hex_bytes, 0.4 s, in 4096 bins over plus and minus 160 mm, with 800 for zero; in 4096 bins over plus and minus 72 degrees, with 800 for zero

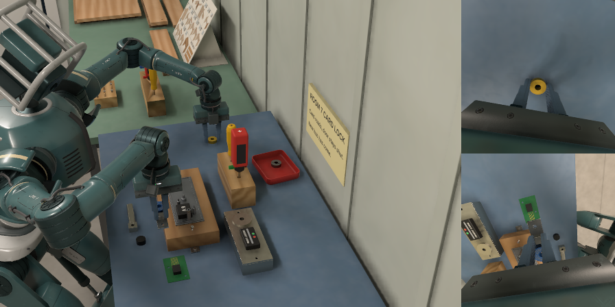R -194 935 1150, 0 100 0, -97 0 -23, 13. L -89 1077 1720, -1 100 0, 97 1 23, 30. Base. Camera 1932, -1 55 83, 100 2 0

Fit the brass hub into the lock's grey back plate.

800800800800800800FFA73675A674800800800FFF800800800
